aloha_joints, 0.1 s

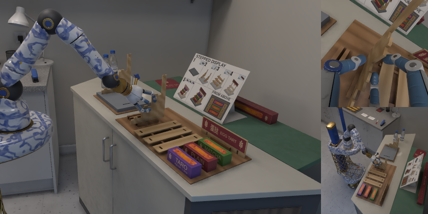R joints 29 29 3 114 -60 -24 130, 637 -193 113, 81 0 -59, 0 -100 0, 38, tips 0 -27 146, 24 13 146, -24 14 146. Torso joints 581. Base. Camera -105 -1319 675, 54 75 -39, 83 -56 6
[0.514, 0.500, 0.047, 1.982, -1.052, -0.422, 2.270, 0.27, 0.000, -0.027, 0.146, 0.024, 0.013, 0.146, -0.024, 0.014, 0.146, 0.581, 0.000, 0.000, 0.000]

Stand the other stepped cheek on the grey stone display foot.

[0.487, 0.556, 0.023, 1.966, -0.968, -0.447, 2.189, 0.27, 0.000, -0.027, 0.146, 0.023, 0.013, 0.146, -0.024, 0.014, 0.146, 0.581, 0.000, 0.000, 0.000]
